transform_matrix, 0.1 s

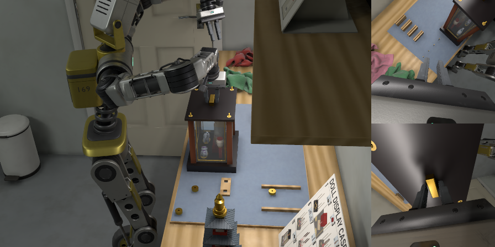R 395 -71 267, 5 25 -97, -98 21 0, 28. L 464 301 355, 15 -47 -87, -95 -30 0, 20. Base. Camera 217 -1663 1186, 4 84 -54, 99 -8 -6
right matrix: -0.207 -0.977 0.054 0.395 -0.943 0.214 0.254 -0.071 -0.259 0.001 -0.966 0.267; gripper: 0.028
left matrix: 0.260 -0.953 0.153 0.464 -0.827 -0.302 -0.474 0.301 0.498 -0.003 -0.867 0.355; gripper: 0.020
base: 0.000 0.000 0.000

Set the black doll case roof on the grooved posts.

right matrix: -0.207 -0.977 0.055 0.395 -0.943 0.214 0.254 -0.071 -0.260 0.000 -0.966 0.266; gripper: 0.033
left matrix: 0.260 -0.953 0.153 0.464 -0.827 -0.302 -0.474 0.301 0.498 -0.003 -0.867 0.356
